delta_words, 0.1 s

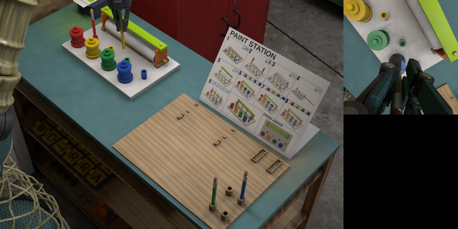R -183 1161 1529, 1 100 -1, 100 -1 -10, 11. Base. Camera 1407, 0 73 68, 100 0 0

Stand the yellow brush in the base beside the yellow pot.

R left 30 down 5 away 47 tipaway 0 close 11 B500500500
